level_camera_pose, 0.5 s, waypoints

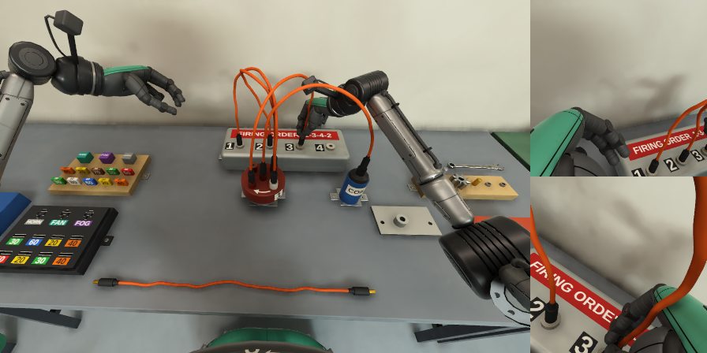R 105 376 495, -28 96 -1, -14 -3 99, 1, tips 16 41 123, 23 53 124, 7 60 124, -10 42 57, -22 41 52. L -207 261 450, 71 70 -6, -11 3 -99, 23, tips 15 -28 124, 24 -66 125, 6 -66 125, -10 -40 66, -21 -39 59. Base. Camera 499, 0 75 66, 100 0 0
R526594374472596499486497599001t500500500i500500500m500500500r500500500l500500500 L448565362571570494489503401023t500500500i500500500m500500500r500500500l500500500 B500500500

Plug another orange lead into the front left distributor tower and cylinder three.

R526600373472596496486500599000t500502499m500496500r500500503l500499504 L448565363571570494489503401023
